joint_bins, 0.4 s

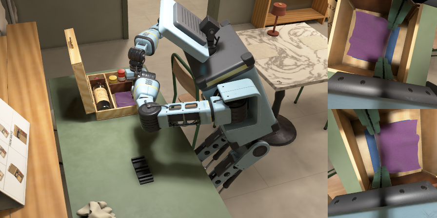R joints 109 71 -93 126 -98 73 136, 413 -290 44, 7 16 -99, 98 15 9, 2. L joints 108 -5 -94 94 66 -68 20, 402 -186 45, 15 -36 -92, -98 -15 -11, 2. Torso joints 389. Base. Camera 546 1307 1192, -14 -77 -62, -99 16 3

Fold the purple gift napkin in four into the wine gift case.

127 127 127 128 132 132 128 5 124 128 130 126 135 129 125 3 128 128 128 128
